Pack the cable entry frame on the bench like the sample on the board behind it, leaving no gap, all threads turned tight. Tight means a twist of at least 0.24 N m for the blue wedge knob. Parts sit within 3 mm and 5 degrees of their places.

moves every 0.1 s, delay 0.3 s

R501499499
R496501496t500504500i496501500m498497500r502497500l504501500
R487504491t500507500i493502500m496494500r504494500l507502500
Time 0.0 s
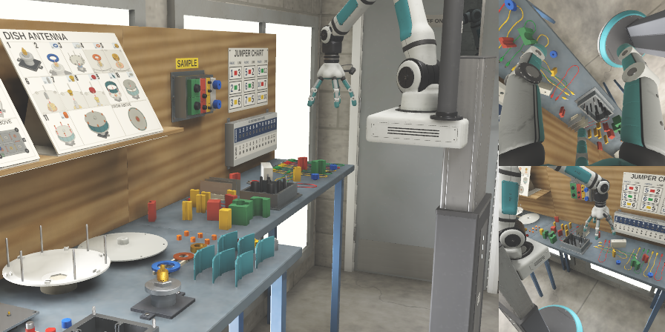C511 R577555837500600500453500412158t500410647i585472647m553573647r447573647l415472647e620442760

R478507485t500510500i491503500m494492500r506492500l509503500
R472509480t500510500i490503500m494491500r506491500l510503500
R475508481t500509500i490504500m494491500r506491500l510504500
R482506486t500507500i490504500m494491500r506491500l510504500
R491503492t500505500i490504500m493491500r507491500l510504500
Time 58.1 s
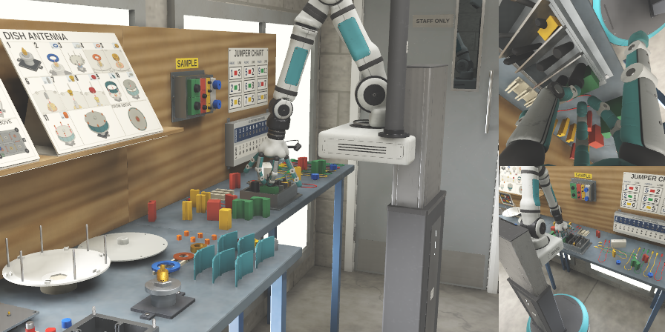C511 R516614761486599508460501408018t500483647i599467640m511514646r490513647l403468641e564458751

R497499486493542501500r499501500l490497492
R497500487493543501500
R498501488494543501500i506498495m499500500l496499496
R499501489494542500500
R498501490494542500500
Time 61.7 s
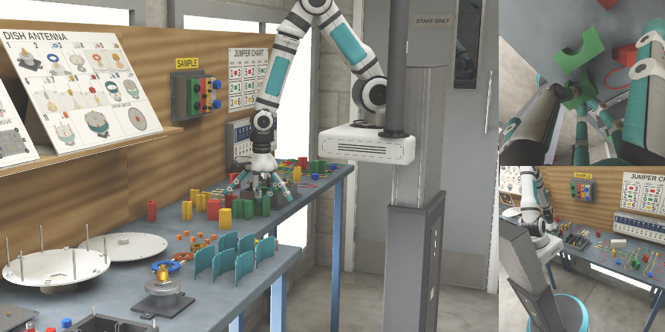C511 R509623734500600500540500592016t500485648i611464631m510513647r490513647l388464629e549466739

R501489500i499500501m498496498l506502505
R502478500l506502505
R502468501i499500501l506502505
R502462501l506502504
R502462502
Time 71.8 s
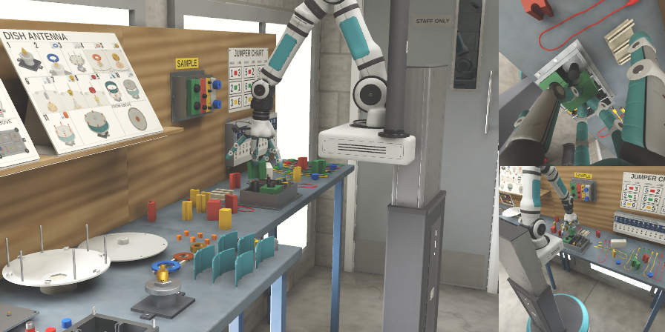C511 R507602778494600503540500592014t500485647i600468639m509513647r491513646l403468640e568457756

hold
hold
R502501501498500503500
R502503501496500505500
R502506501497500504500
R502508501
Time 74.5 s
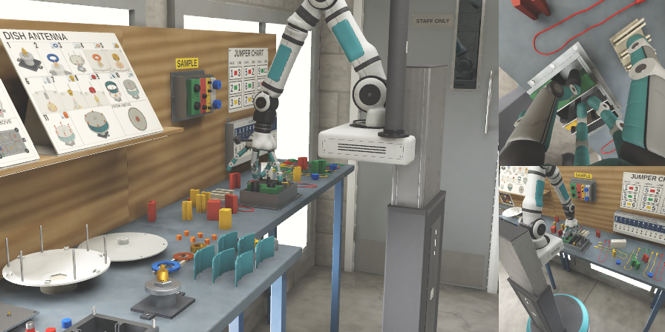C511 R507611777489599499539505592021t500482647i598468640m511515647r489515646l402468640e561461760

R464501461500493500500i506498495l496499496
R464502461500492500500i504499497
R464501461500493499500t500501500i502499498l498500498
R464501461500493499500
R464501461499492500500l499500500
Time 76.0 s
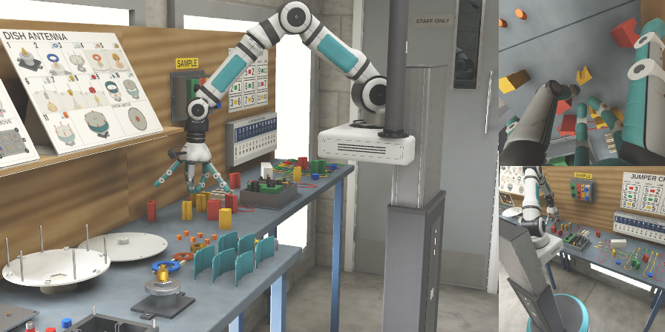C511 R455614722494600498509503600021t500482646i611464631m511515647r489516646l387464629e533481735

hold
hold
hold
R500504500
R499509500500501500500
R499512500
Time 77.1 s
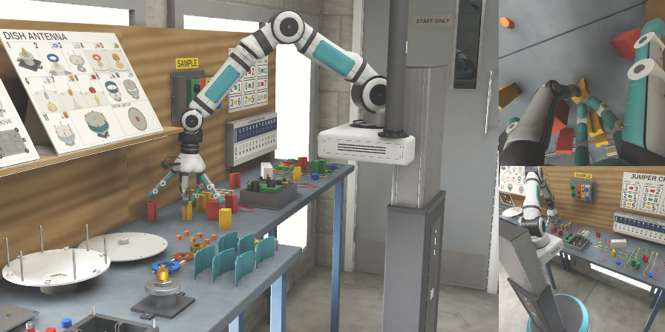C511 R451622720494600497510503599021t500482646i611464631m511515647r489516646l387464629e528488734

R502499500t500501499m499498499r501499499
Rt500503498i499500500m498497498r501498498l502500502
Ri498501502l504501503
R501498500t500505498i497501502m497496498r502497499l505501504
R501490501i499501501l504501503
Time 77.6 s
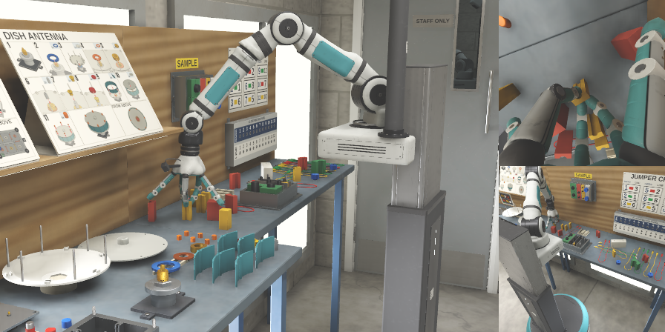C511 R451623720493600497510503599011t500486647i611464631m508511648r492511647l387464629e527489734

R503481501l506502505
R509475503i496501503m498495498l506502505
R516472506
R522469509i497501502
R525468510i498501501m497496498
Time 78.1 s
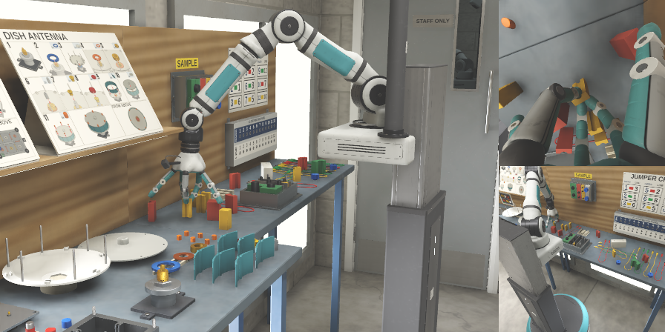C511 R451619720493600497510503599010t500486646i608465634m507511647r493510646l393465634e529486734

R526471511500501500500i498501501
R527476514
R529485521500501499500i498500501
R532493527500502499500i499500501
R536498532500504500500
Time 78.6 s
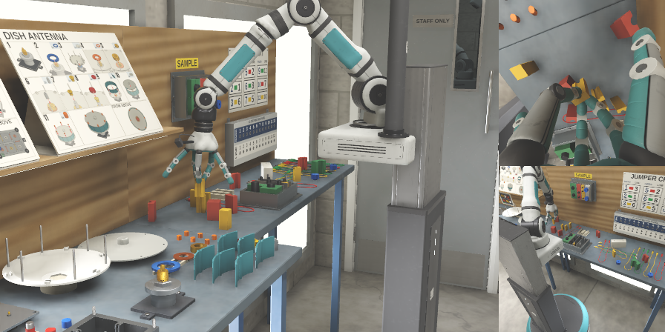C511 R462604725493600497511503599010t500486647i603467637m507510647r493510646l398467638e542472737

R539499535501505500500
R540499536501505499500
R539499535501505499500
R539499535501506500500t500505498m497496497r502497498
R539499536501506500500t500504498
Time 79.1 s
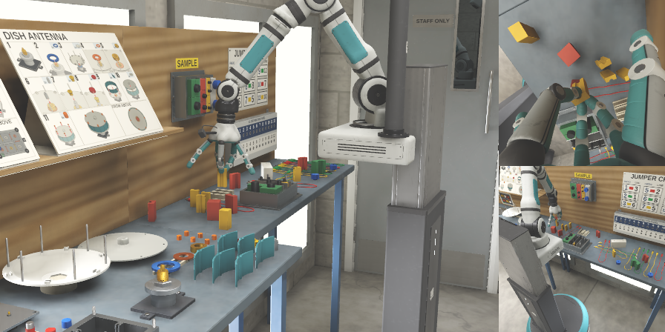C511 R480600740493600498516503599010t500486647i601467638m507510647r493510647l398467638e554463744

R540499536501506499500
R540499536501506499500
R540499536501506499500t500505498i499501501
R539499536501506500500i498501501l501501501
R539500535501506500500i497501502
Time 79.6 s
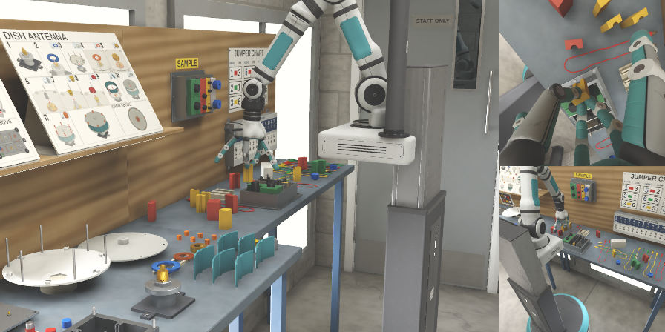C511 R501600760493600500527502596009t500486647i601467638m507510647r493510646l398467638e567457750

R539500535501505499500
R536499533501504499500
R532499529501503500500
R522501520
R512502511
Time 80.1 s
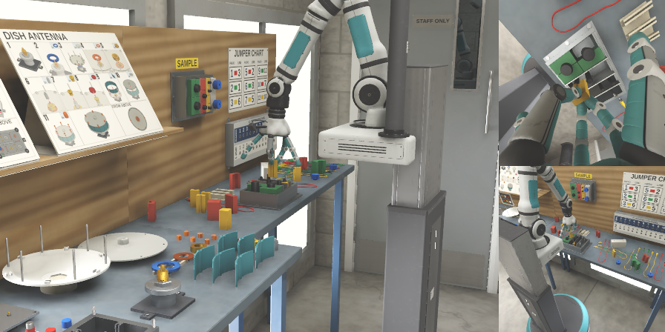C511 R522600779493600501537502593009t500487647i599468640m507510647r493510646l399467639e579453755

R504504505l500499499
R501505502t500504498i501500499m498496498r502498499l499499499
R500504501i502499499
Ri503499498l500501500
R501500500500501500500l501500500
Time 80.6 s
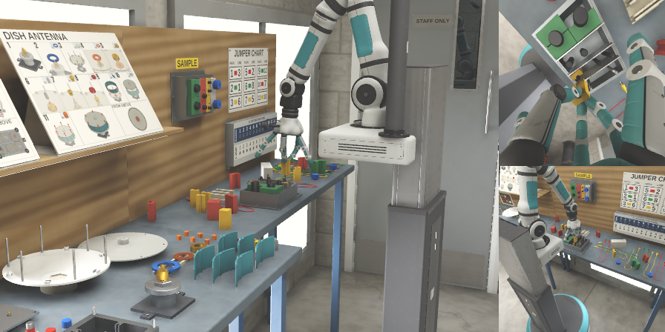C511 R532601788493600502540501592009t500487647i598468640m507510647r493510646l399468639e582453757

hold
hold
R501501501499498500500
R501503501498496501500
R501506501
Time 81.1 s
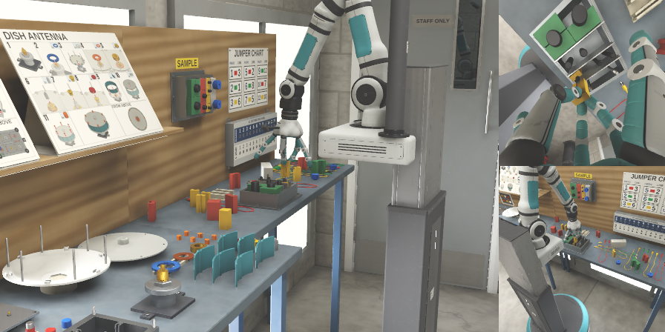C511 R532602789494600502540501591010t500487647i601467639m507510647r493510647l399467639e581453757

R501508501
R500510501
R501511500
R501513500
R501514500
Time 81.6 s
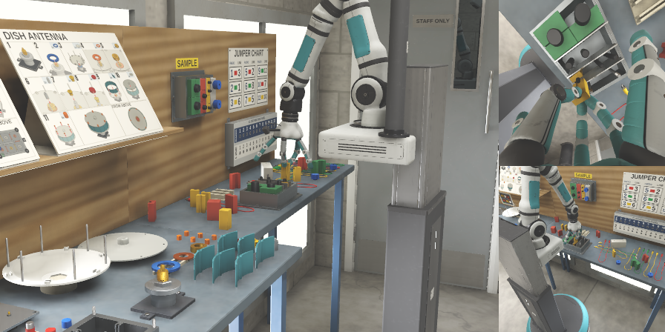C511 R532605789493600500537503593010t500487647i601467639m507510647r493510647l399467638e578454760

R501514500
R501512500
R501507500
hold
hold
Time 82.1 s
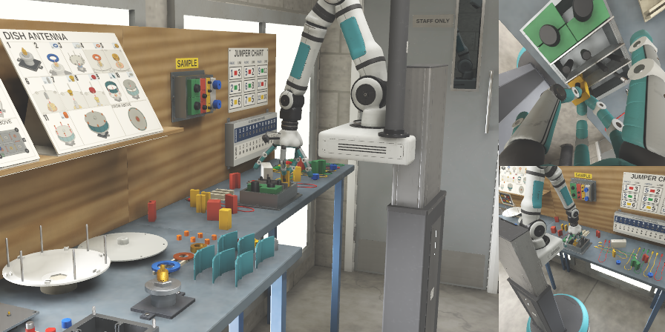C511 R532612789493600500537503593010t500487647i601467639m507510647r493510647l399467638e571457765

hold
hold
Rl499500500
R501500500t500502498i503499498m499498498r500499499l496499498
Rt500498499i508497494m502502499r498502500l492498494
Rt500496500i511497491m503504500r497504500l490497492
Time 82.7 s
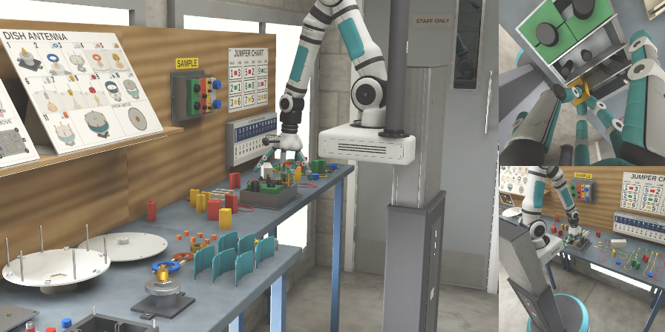C511 R532614789493600500537503593010t500487647i601467639m507510647r493510647l399467638e570458766

Rt500496500i509497492m504504500r497505500
R501498500t500496500l495498495
R500492501500499500500t500498500m501502500
R498486503500498500500r499501500
R491488510500495500500
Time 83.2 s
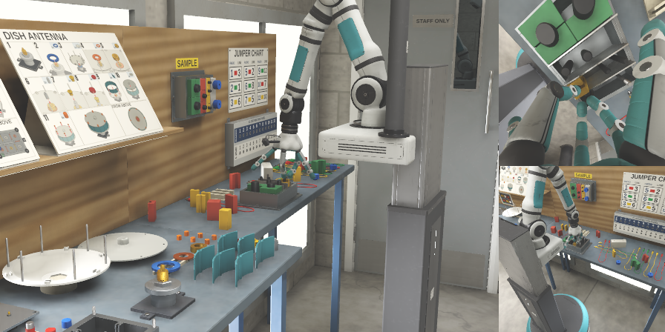C511 R532615789493600500537503593017t500483647i610464631m509513647r491513646l389464631e569458766

R483493517500491499500l498500498
R472498526501484498500
R464501533502478499500l498500498
R461502536501473499500t500501500l495498495
R461502536501471498500
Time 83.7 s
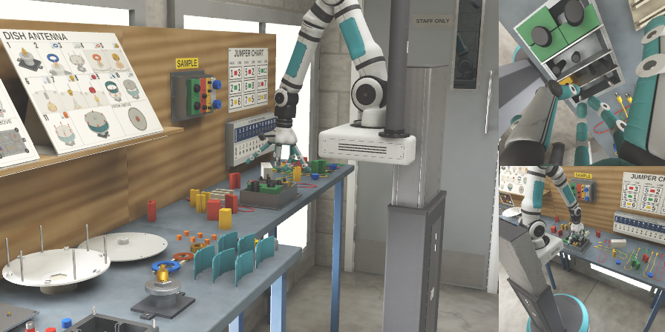C511 R526610794494600499526502596021t500481647i613463629m510515647r489515646l392465633e571458765

R461502536502470498500
R461502535502469499500
R462501535501471499500l498499498
R463501535501474499500
R468502530501480499500
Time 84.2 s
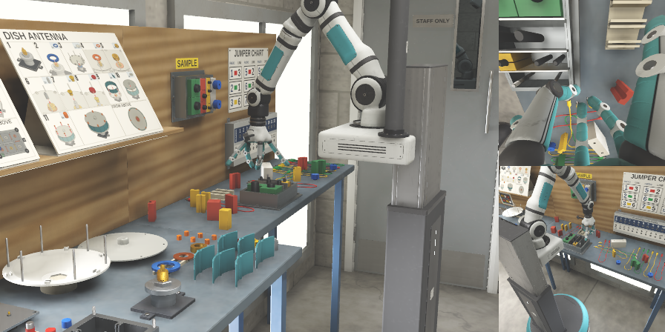C511 R504611814498600500473500596021t500482647i613463629m510515647r489515646l391464633e558467776

R475502523500486500500l496499496
R484505515500492500500
R492509508
R498510502501499501500
R500507500
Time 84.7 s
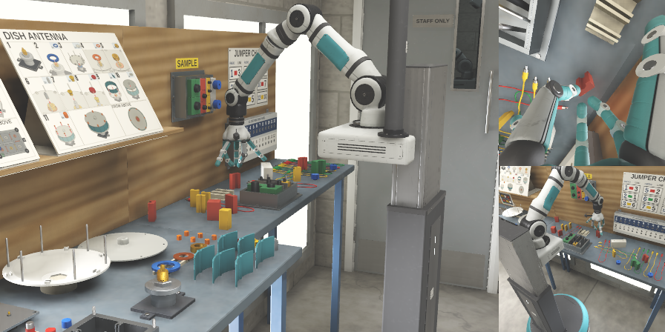C511 R486613829500600499439501579021t500482647i613463629m510515647r489515646l391464633e547480785

hold
R501500500
hold
hold
R501504500
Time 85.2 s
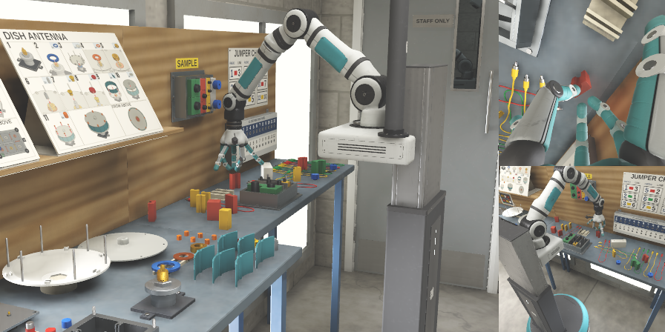C511 R485617831500600500437500578021t500482647i613463629m510515647r489515646l391464633e544483787

R501509499
R501511499
R501511500t500502500m499498500r500499500
R501508500t500505500m497496500r502496500
R501504500t500505500
Rt500505500m497495500r503496500
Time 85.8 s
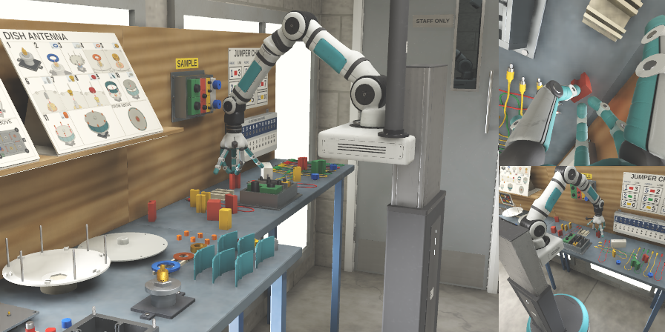C511 R485621830500600500437500578021t500482647i613463629m510515647r489515646l391464633e543485787

Rt500504500m497496500r503496500
Rt500500499m500499499r502498500
Rt500504497i499501502m498497497r502498498l497499497
Rt500506496i496501504m498496496r502497497l499500500
R501497500i494502505m498496498r501498498l502501502
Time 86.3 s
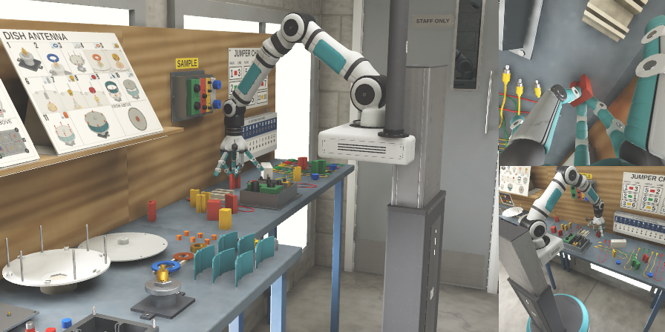C511 R485623831500600500437500578011t500487648i613463629m508511648r491512647l391464633e542487788

R501487500i494502505l503501502
R501476500t500505498i494502505r501497499l504501503
R501464500i494502505
R502459499499501500500i494502505m498495498l505502504
R504461497
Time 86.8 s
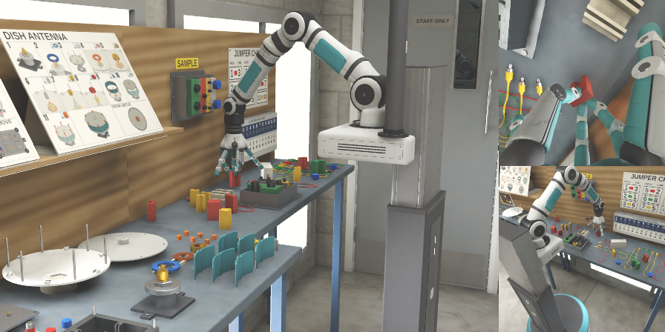C511 R485620831500600500437500578011t500487646i607465634m507511647r492511646l393465635e543486787

R507468494500501499500
R514480485500506499500i500500499
R520491476500511500500
R525497472500515500500i500500499r501497498
R526498472500517500500i497501502
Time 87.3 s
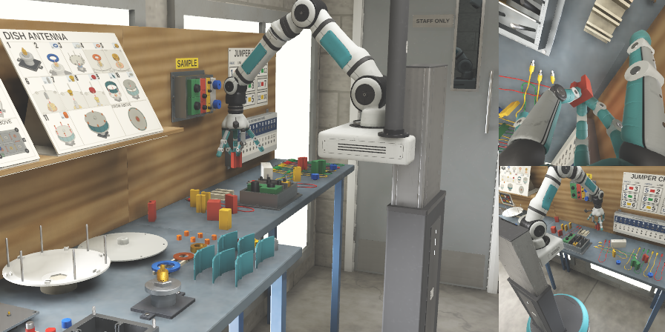C511 R487601828500600500439500579010t500487647i601467639m507511647r492511646l399467639e550475782

R524499473499518500500
R522499475499518500500
R521499477500518500500
R521499477500518500500
R521499477499518500500
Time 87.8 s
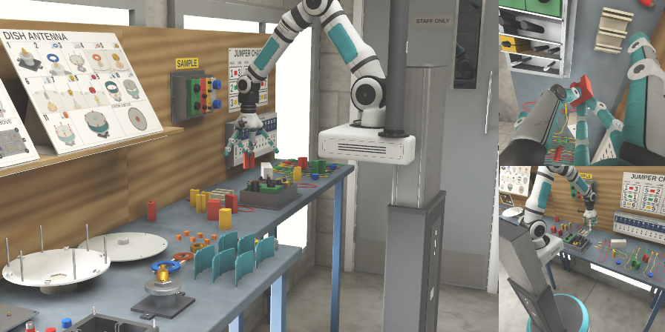C511 R500600813500600500466500594010t500487647i598468640m507511647r492511646l399467639e559466773

R521499477499518500500m500495498r500497499
R521499477500518499500
R522499476500518499500
R523499475500518500500
R524499474499518500500
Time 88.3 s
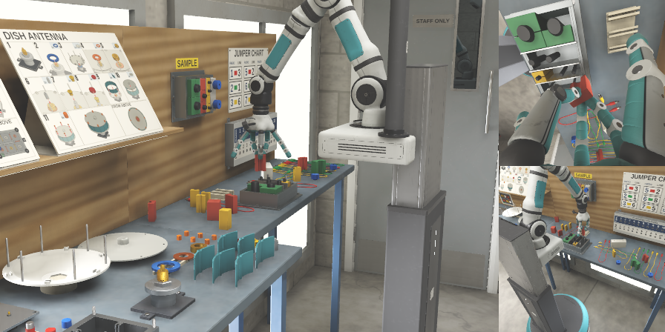C511 R511600801500600500500500600010t500487647i597468641m507511647r492511646l399467639e566460766

R526499472499517500500
R526500472500515500500
R519501479500510500500
R512502488499505500500
R505504495
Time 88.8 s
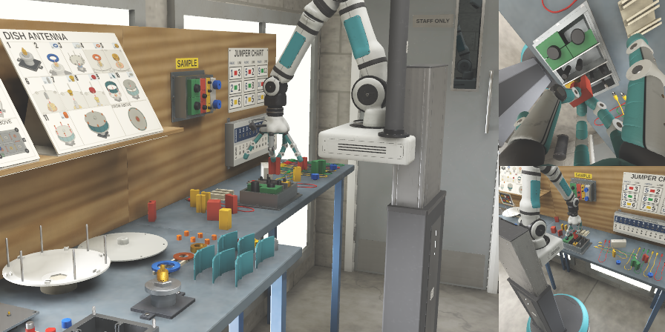C511 R523600786500600500533500594010t500487647i597468641m508511647r492511646l399467639e575455759

R502504499
R501504501
R501502501500500500500
hold
hold
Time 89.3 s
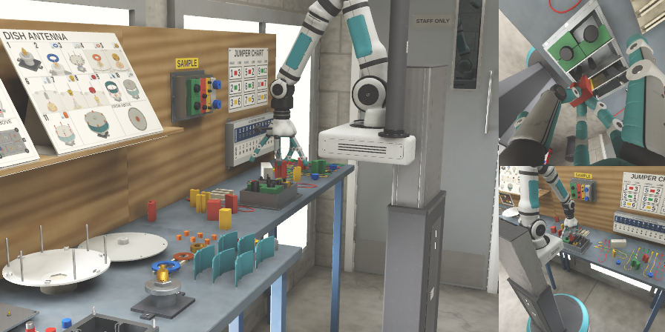C511 R528602781500600499540501592010t500487647i597468641m508511647r492511646l399467639e578454756

R501502501500500502500
R501505501500500503500
R501507500
R501508500
R501510500
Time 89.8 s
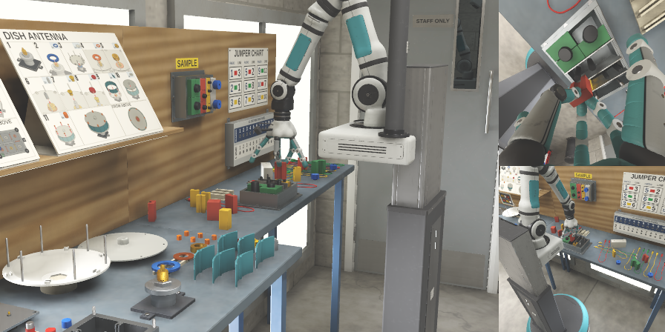C511 R528603781498600500540501592010t500487647i597468641m508511647r492511646l399467639e577454757

R501511501
R501512501
R501514500
R501513500
R501511500
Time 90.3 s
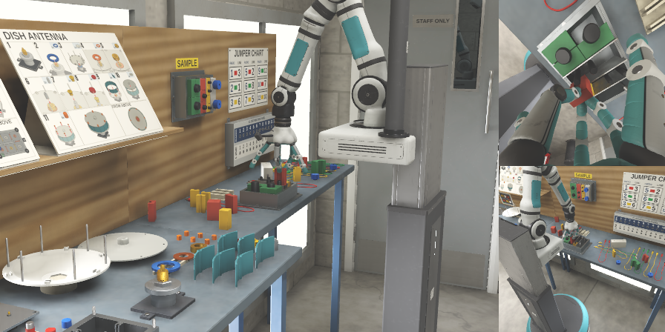C511 R527609781498600499540501592010t500487647i597468641m508511647r492511646l399467639e572456759

R501506500r499497499
hold
hold
R502500500t500504498m499497498r499498499
R501501501t500501500m500499500r500499500
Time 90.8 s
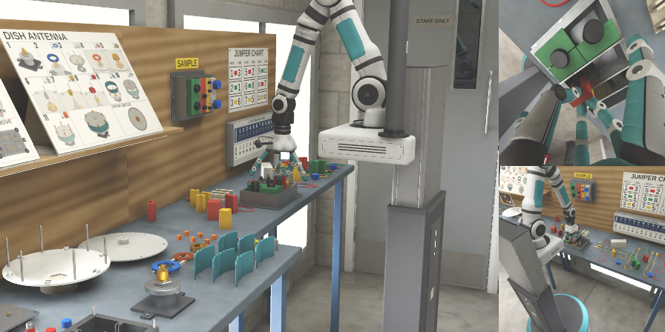C511 R527614781498600499540501592010t500487647i597468641m507511647r492511646l399467639e566459762

R501501501t500499500m501500500r500501500
Rm501500500
Rt500499500m501500500r499501500
R501499500t500498500m501501500
R502491501t500496500m502503500r497503500
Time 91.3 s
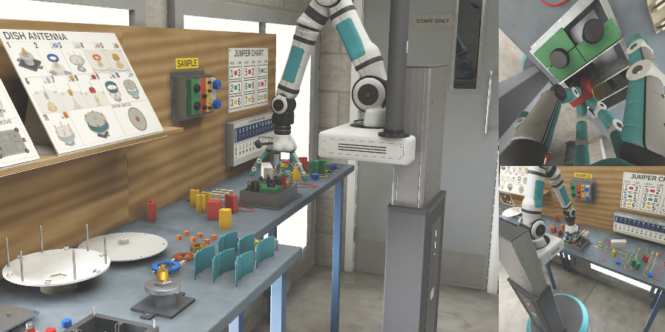C511 R527615781498600499540501592012t500487647i597468641m508512647r491512646l399467639e566459763

R502485505500499500500t500498500m501501500r499501500
R505487516500498500500t500496500i506498496m503503500r498503500l496499497
R507493528500496500500t500498500i510497493r499501500l492497494
R510497542500494500500i512496491m501502499l491497493
R512500551500493500500i510497492l492497493
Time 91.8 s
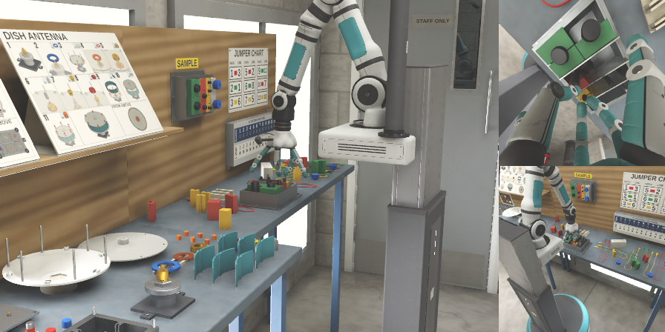C511 R528611783498600499539501592017t500483647i598468641m509513647r490514646l399467639e569457761

R513501555501491500500l495498495
R513501555501490500500i504499496l497499497
R514501555501489499500l496499496
R514501556501488499500l497499498
R513500556501487500500l496499496
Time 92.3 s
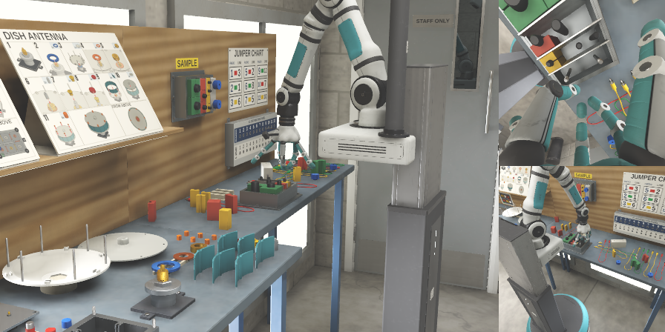C511 R533610808497600499526502597021t500481647i611464631m510515646r489515646l390464632e571459771

R513500555501487500500l497499497
R513500554501487499500l498499498
R513501554501487499500
R513501554502487500500
R513500554502486500500
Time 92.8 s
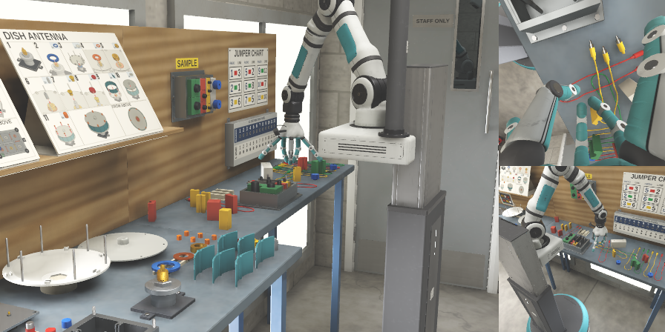C511 R540611839498600499503501600021t500481647i612464629m510515646r489515646l387463629e573465787

R513500554501486499500
R512500554501487499500
R512501554501488500500
R513500554501488500500
R513500554501489500500
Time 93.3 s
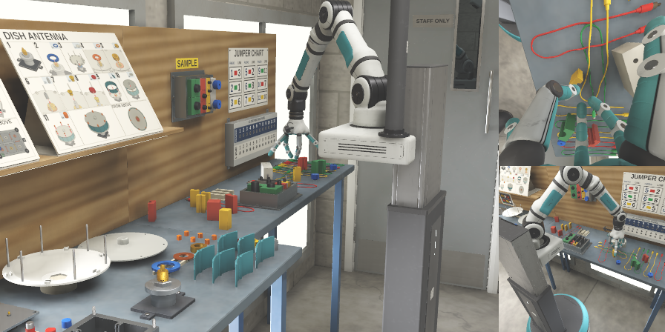C511 R547612869499600499477501597021t500481647i612464629m510515646r489515646l387463629e575475802

R513500553501489500500
R512500553501490500500
R512500553501491499500
R511500547501493499500
R508501537501495500500
